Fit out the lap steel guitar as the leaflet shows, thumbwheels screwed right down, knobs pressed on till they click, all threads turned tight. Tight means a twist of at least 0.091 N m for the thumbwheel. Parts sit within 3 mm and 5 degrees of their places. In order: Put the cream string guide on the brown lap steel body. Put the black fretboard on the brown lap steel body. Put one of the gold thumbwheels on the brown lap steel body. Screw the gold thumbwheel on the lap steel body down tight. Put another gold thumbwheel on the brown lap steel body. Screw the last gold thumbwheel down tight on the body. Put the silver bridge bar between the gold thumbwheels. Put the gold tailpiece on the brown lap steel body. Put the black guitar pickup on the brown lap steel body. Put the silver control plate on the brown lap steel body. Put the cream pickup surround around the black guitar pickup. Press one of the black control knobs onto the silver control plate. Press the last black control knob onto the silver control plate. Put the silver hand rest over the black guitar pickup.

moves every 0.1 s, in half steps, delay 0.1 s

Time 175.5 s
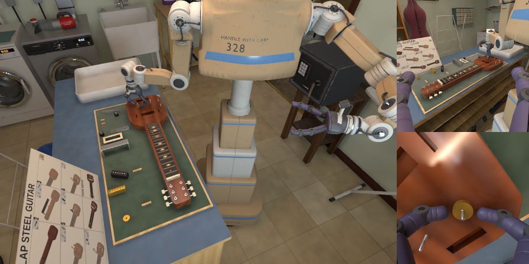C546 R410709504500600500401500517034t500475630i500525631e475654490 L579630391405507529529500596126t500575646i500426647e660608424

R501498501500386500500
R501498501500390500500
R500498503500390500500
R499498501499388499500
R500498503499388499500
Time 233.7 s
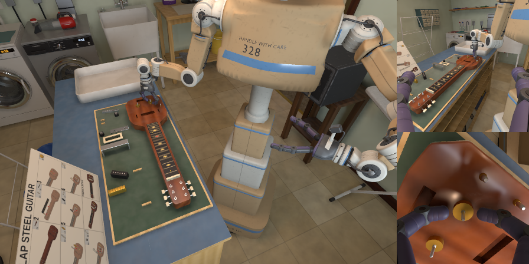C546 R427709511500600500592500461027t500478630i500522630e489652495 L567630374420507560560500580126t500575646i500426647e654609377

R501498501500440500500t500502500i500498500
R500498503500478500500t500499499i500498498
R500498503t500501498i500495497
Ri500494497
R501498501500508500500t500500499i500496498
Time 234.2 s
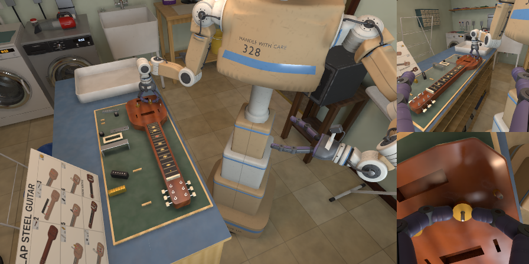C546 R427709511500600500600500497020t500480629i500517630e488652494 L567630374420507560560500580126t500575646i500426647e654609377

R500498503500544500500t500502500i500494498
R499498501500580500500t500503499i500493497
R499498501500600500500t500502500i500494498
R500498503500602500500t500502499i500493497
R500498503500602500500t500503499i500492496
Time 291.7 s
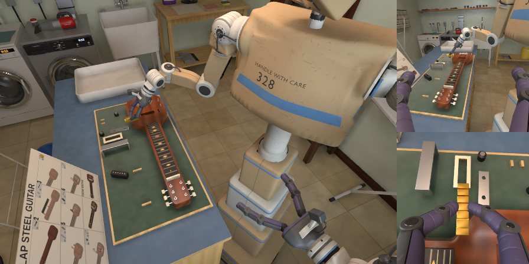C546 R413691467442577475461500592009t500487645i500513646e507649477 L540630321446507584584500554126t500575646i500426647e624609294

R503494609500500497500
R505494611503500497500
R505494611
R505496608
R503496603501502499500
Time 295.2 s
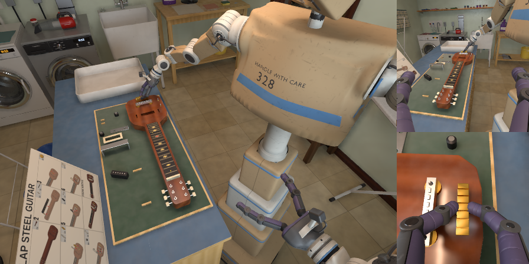C546 R414703519441577476463500593009t500487645i500513646e494627504 L540630321446507584584499554126t500575646i500426647e623608294

R506502500497500508500t500529483i500457469
R507502502497500508500
R506502500498500507500
R506502500498500504500
R503502500e463468507
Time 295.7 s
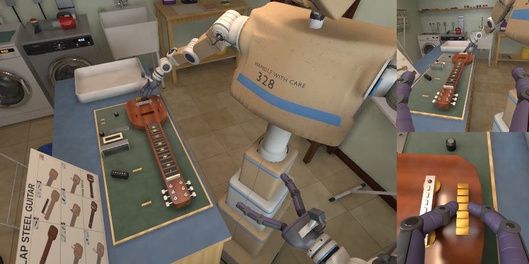C546 R415705519436573475463500593009t500487645i500512646e494626505 L540630321446507584584499554126t500575646i500426647e623608294

R501502504e460464501
R503502506503502500500e475482499
R504502499500500500500e490496495
hold
hold
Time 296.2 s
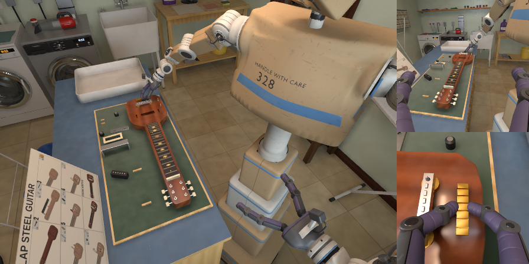C546 R414706519436573475463500593009t500487645i500512646e488621505 L540630321446507584584499554126t500575646i500426647e623609294

R503496500
hold
Rt500516493i500476488
Rt500499500i500499500
Rt500498500i500502500
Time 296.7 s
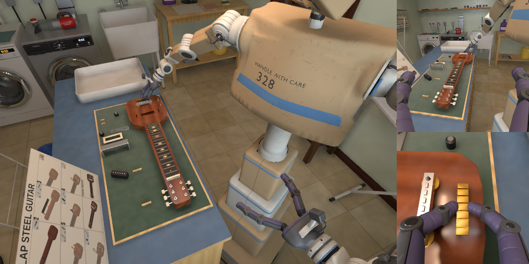C546 R414706519436573475463500593011t500486645i500513646e488621505 L540630321446507584584500554126t500575646i500426647e623609294

Rt500496500i500503500
Rt500497500i500503500
hold
Rt500498500i500502500
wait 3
R499492490497498500500e520514498
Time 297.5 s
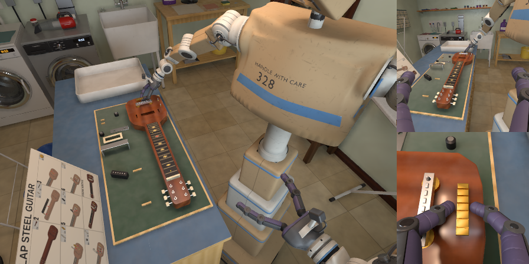C546 R414706519436573475463500593019t500481645i500517646e488621505 L540630321446507584584500554126t500575646i500426647e623609294

R502476493500498500500e548538502
R506464500i500502500e557542499
R507458504i500502500
R502458479500502500500t500494500i500507500
R500456445499506501500t500494501
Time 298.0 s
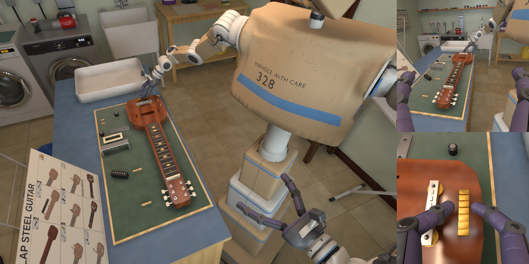C546 R414699518437573474462500593022t500481645i500520646e500631504 L540630321446507584584500554126t500575646i500426647e623609294

R500462418499508501500t500495501
R498478401500510500500e534566425
R498492390500510500500t500499500
R497496385499510501500t500499500
R497496388499512501500
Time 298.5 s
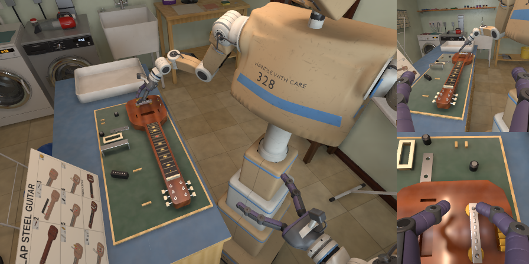C546 R414694494435574480471500596034t500475646i500525646e511647486 L540630321446507584584499554126t500575646i500426647e623609294

R495496389499514501500
R497496388500514503500
R498496390501514501500
R498496390500514500500
R497496391500516500500
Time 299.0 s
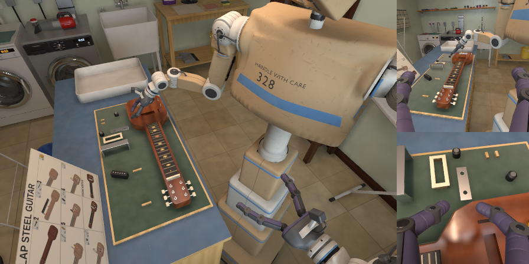C546 R413693464433574489483500599034t500474646i500525646e518654464 L540630321446507584584500554126t500575646i500426647e623609294

R497496391500516500500
R498498390500516500500
R498498390500516500500
R499500394501516501500e457494463
R499500394501514501500e448488444
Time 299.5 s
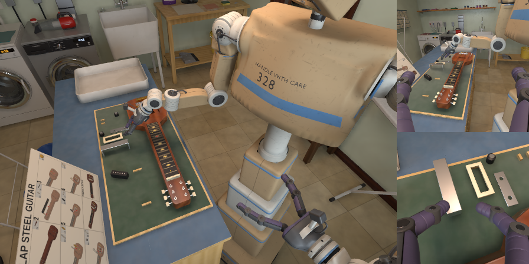C546 R412693434433574497497501600035t500474646i500525646e514654456 L540630321446507584584500554126t500575646i500426647e624609294

R497498394500514500500
R497498394501514499500
R497498394501514499500
R497500397500512500500
R497510409500510500500
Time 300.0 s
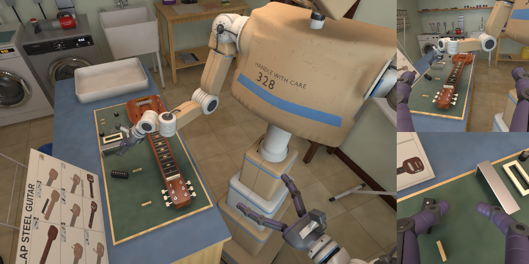C546 R411694405433574506509500600034t500474646i500525646e503647433 L540630321446507584584500554126t500575646i500426647e624609294

R500524426500506500500
R501540458
R502540485499500499500
R503522500
hold
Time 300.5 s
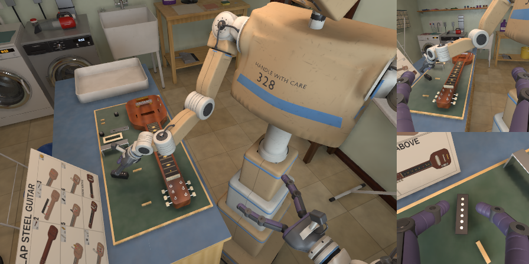C546 R410702392433574509513499599034t500474646i500525646e499641422 L540630321446507584584500554126t500575646i500426647e624609294

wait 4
R501498504
hold
hold
hold
R500514503500502500500
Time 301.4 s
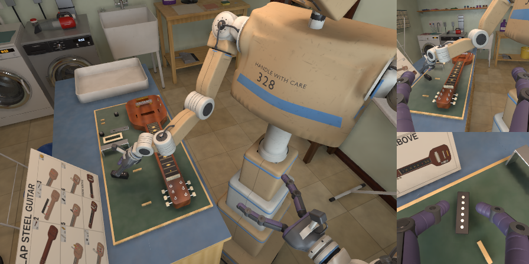C546 R411702392433574509513500599034t500474646i500525646e499641423 L540630321446507584584500554126t500575646i500426647e624609294

R498532504500504500500
R501538504
R503534503
R503524503
R501516504
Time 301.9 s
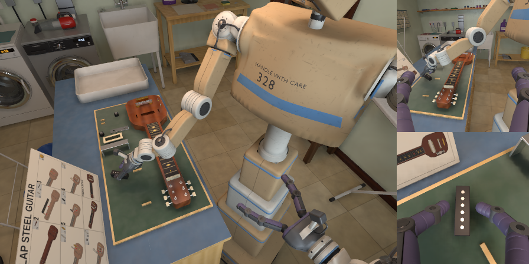C546 R410711392434574510515499599034t500474646i500525646e496637419 L540630321446507584584500554126t500575646i500426647e624609294

R501508504
hold
hold
Rt500505500i500496500
hold
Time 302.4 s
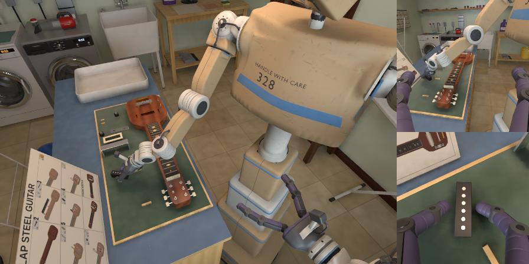C546 R410713392434574510515500599033t500475646i500525646e494636419 L540630321446507584584500554126t500575646i500426647e624609294

Rt500505500i500496500
Rt500505500i500496500
Rt500505500i500496500
Rt500505500i500496500
Rt500501500i500496500
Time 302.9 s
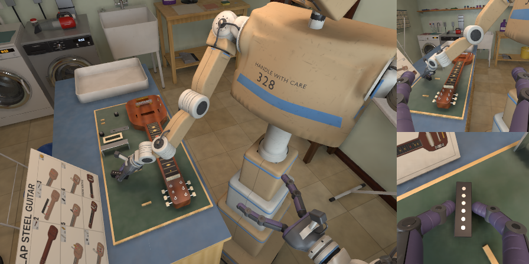C546 R410713392434574510515500599019t500483646i500518647e494636419 L540630321446507584584500554126t500575646i500426647e624609294

Rt500506498i500492498
Rt500518491i500474488
Rt500529484i500460476
Rt500532481i500457471
Ri500457471
hold
Rt500530483i500456471
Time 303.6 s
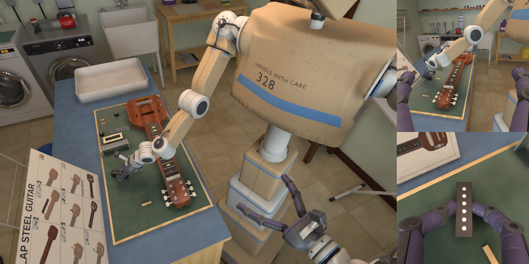C546 R410713392434574510515500599015t500485645i500517646e494636419 L540630321446507584584500554126t500575646i500426647e624609294

hold
hold
hold
R504494504
R504492504
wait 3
R503468503
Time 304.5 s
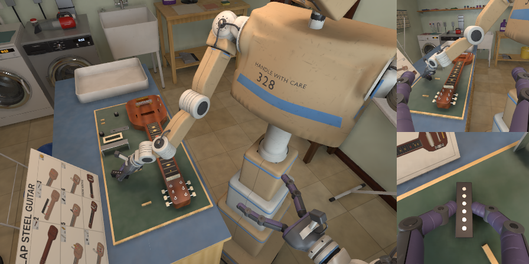C546 R410713392434574510515500599015t500485645i500517646e495636419 L540630321446507584584500554126t500575646i500426647e624609294

R503438506e522524518
R502416511e520526525
R505408523500498500500
R510422551500494500500
R514446580500490497500
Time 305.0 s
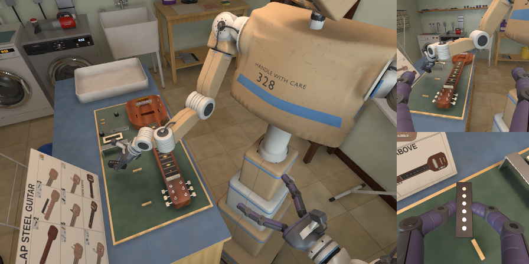C546 R412694397434575508512500599015t500486645i500517646e501644428 L540630321446507584584500554126t500575646i500426647e624609294

R518470601500486497500
R518490607500484497500
R517498610500482497500e543528596
R517496610501482499500
R518496607501482499500
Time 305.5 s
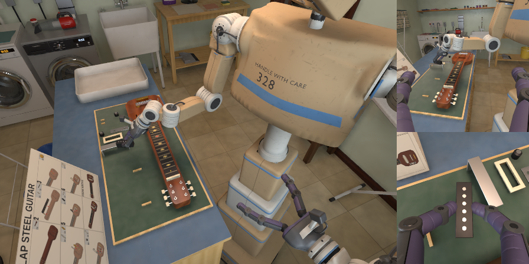C546 R416691424436577498497500600015t500486645i500517646e512653452 L540630321446507584584500554126t500575646i500426647e624609294

R519496608500480497500
R518496604500480497500
R518496601501482499500
R518498601503482497500
R519500603502482496500
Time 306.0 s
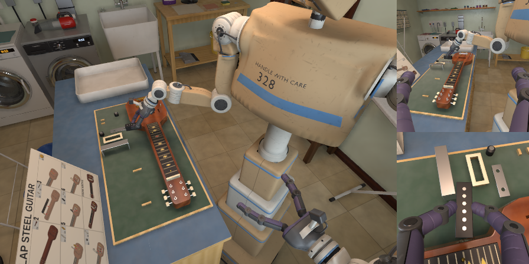C546 R420690451439578488480499598015t500486645i500517646e521653444 L540630321446507584584500554126t500575646i500426647e623609294

R520500604500482494500e388474459
R522500603500482494500e361462495
R522498608502484496500i500456470e342442516
R518498604500486497500e353432533
R515504587499486496500e405454548
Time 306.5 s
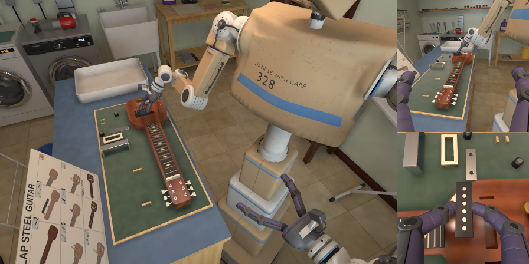C546 R425692477443580480466499594015t500486645i500517646e486641442 L540630321446507584584500554126t500575646i500426647e624609294

R515514571499490496500e471492551
R512524554500494497500e517520542
R509530527e540532523
R504522510e539528507
R503510503e524516499
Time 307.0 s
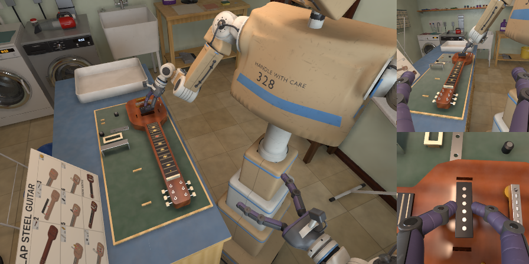C546 R427699488446580476461501592015t500486645i500517646e487644451 L540630321446507584584500554126t500575646i500426647e624609294

hold
hold
hold
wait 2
R504496499
hold
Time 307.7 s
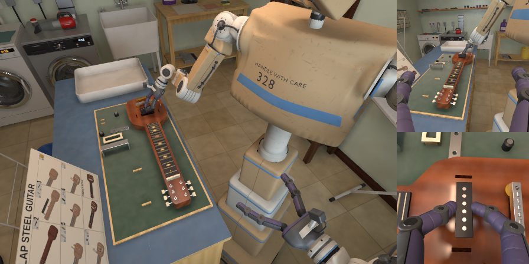C546 R427699488445581477461500592015t500486645i500517646e488644451 L540630321446507584584500554126t500575646i500426647e624609294

hold
hold
R503500500501502499500
R503504500503504500500
R503506500501504501500t500529484i500456469
R504504502
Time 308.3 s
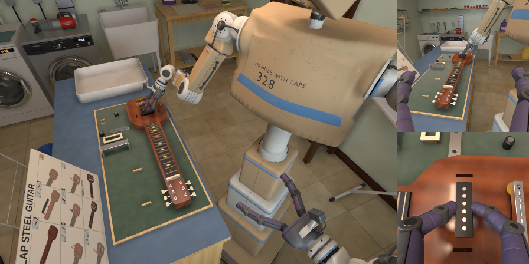C546 R427700488445581479463499593015t500486645i500517646e491646450 L540630321446507584584500554126t500575646i500426647e624609294

R504502502
R503500500
hold
hold
R503496503
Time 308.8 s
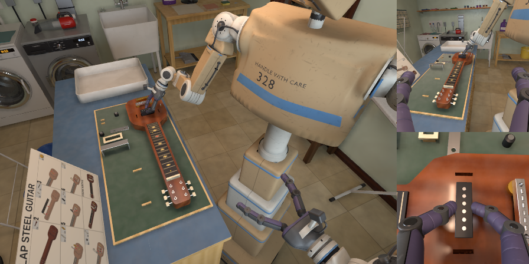C546 R427702488445581479463499593015t500485645i500517646e492646451 L540630321446507584584500554126t500575646i500426647e624609294

hold
R503498503
R501498501499500501500
R501500499498500504500
hold
R501500499498500504500
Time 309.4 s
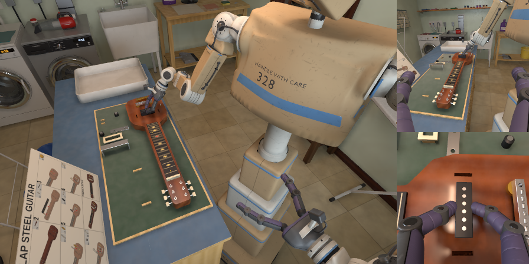C546 R427702488444580478463499593015t500485645i500517646e492646451 L540630321446507584584500554126t500575646i500426647e624609294

R500500500497500506500
R501502501497500506500
R504502502497500506500
R507504502498500507500
R507504502498500507500
